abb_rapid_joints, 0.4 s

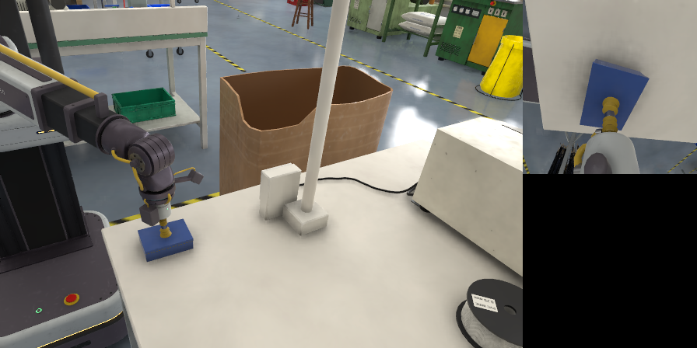R joints -27 85 68 58 0 -81 -90, 598 285 30, 6 4 -100, 89 46 7, 0. Torso joints 524. Camera 1200 132 592, -70 45 -55, 50 86 7
MoveAbsJ [-27.4,85.2,68.4,58.2,0.2,-81.1,-90.1], vmax, fine, tool0;
g_MoveTo 0.0;
Set_torso [523.7];

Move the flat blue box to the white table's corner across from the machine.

MoveAbsJ [-27.4,85.0,68.6,58.3,0.2,-80.9,-90.1], vmax, fine, tool0;
g_MoveTo 40.0;
